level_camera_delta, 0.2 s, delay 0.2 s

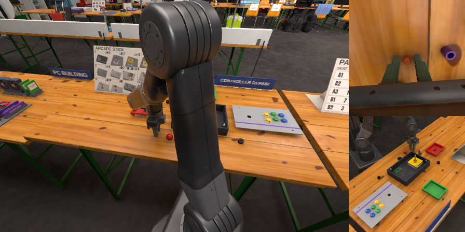R -87 553 498, 0 100 0, 18 0 98, 27. Base. Camera 568, 0 67 74, 100 0 0

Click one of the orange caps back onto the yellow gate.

R500500500500500500480
